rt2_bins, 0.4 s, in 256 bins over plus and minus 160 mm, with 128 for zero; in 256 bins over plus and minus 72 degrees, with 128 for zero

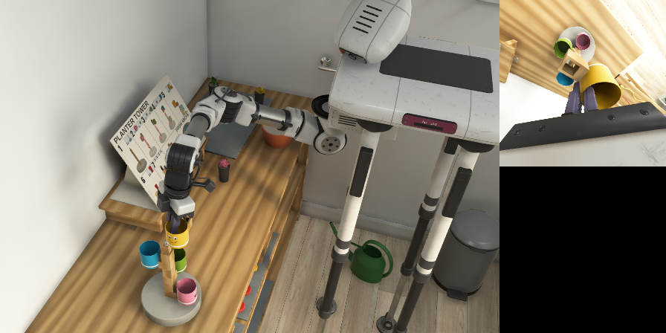R 557 522 1123, 11 13 -99, -76 65 0, 6. Base. Camera 129 1384 2164, 19 -73 -66, -96 -29 4

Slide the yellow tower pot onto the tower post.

0 132 170 114 128 128 128 255 128 128 128
